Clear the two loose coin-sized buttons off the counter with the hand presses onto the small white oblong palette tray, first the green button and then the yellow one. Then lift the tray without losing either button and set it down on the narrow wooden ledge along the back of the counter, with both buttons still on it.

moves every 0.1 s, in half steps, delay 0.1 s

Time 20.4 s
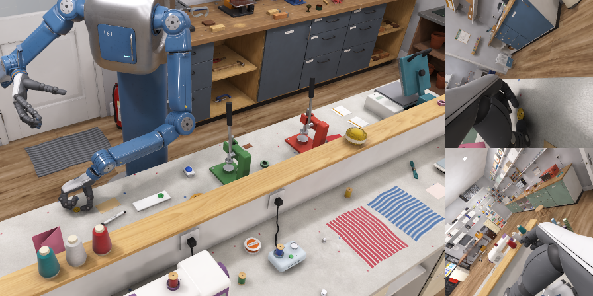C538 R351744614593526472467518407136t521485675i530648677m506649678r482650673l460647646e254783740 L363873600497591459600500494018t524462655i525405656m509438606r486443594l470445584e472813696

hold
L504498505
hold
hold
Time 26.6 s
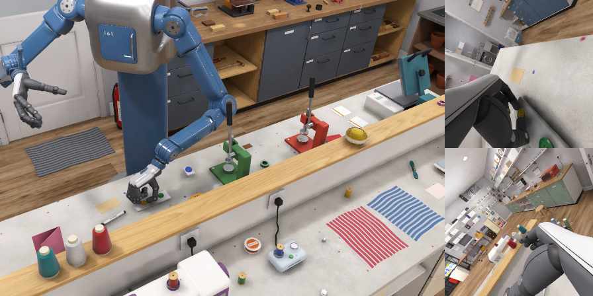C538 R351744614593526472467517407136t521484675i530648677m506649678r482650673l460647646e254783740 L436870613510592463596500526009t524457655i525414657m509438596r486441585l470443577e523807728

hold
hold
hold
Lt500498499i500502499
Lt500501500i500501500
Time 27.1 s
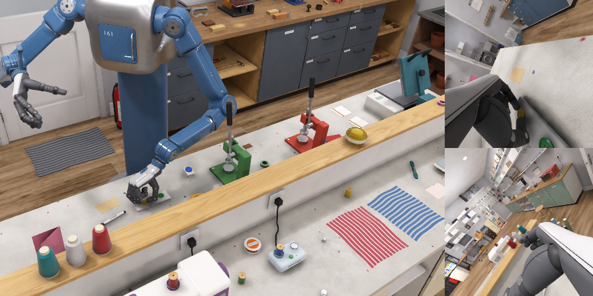C538 R351744614593526472467518407136t521484675i530648677m506649678r482650673l460647646e254783740 L436870613510592463596500526009t524457655i525414657m509438596r486441585l470443577e523807728

Li500499500
Lt500501500
Lt500501500i500498500
Lt500502500i500498500
Lt500505500i499493500
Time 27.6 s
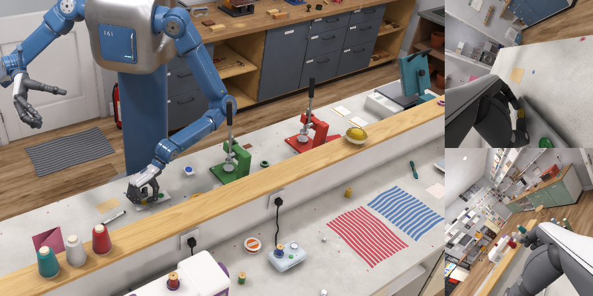C538 R351744614593526472467518407136t521484675i530648677m506649678r482650673l460647646e254783740 L436870613510592463596500526011t524458655i525413657m509438596r486441585l470443577e523807728

Li499491500m500500505r500500503l500501502
Lt500502500i499494500m500500507r500503505l500502504
Li500499500m500500507r500503505l501502504
Lm500500504r500501504l501501503
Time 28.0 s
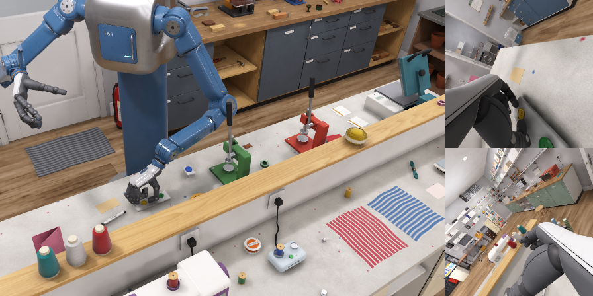C538 R351744614593526472467518407136t521484675i530648677m506649678r482650673l460647646e254783740 L436870613510592463596500526019t524462655i524404657m509438602r486443589l470445580e523807728

Lm500500502l501500503
L500492503m500500501r500499502l500500502
L503484503500498500500m500500501r499499502l500499502
L503480503500490503500
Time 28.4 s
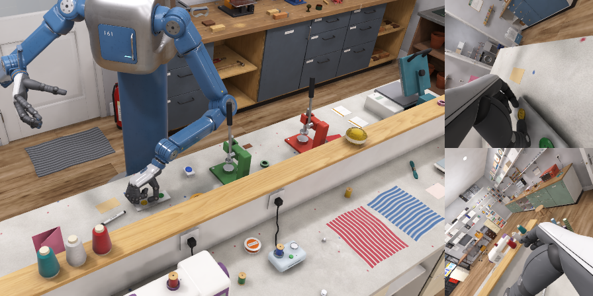C538 R351744614593526472467518407136t521484675i530648677m506649678r482650673l460647646e254783740 L436869613510592463596500526018t524462655i524405657m509438605r486443592l470445583e523807729

L503486503501482504500r500500501
L501490504502476506500
L503490503502470506500
L504490505504464507500
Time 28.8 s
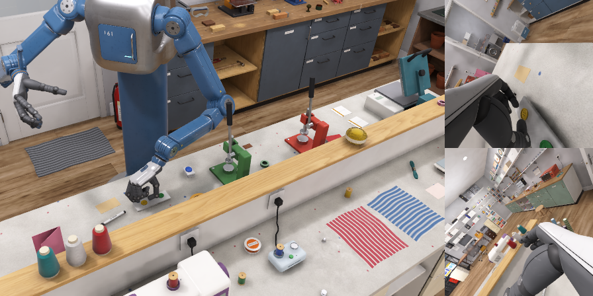C538 R351744614593526472467518407136t521484675i530648677m506649678r482650673l460647646e254783740 L437866613512593466592503539018t524462655i524405657m509438605r486443594l470444584e520809732

L504490505502460509500
L505490506502460509500e426538546
L505490506501460507500
L505490506502460506500
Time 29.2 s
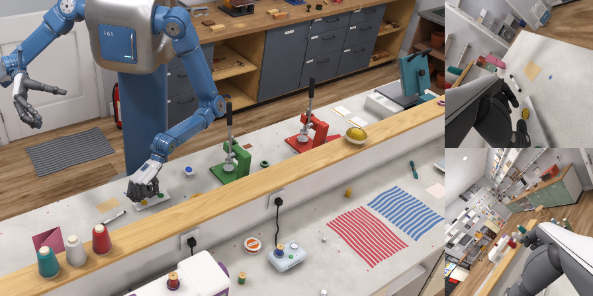C538 R351744614593526472467518407136t521484675i530648677m506649678r482650673l460647646e254783740 L438865614513595472578508562018t524462655i524405657m509438605r486443594l470444584e510816741

L505492506502460506500
L505490506502460506500
L505492506502460506500
L505490506502460506500e449512514
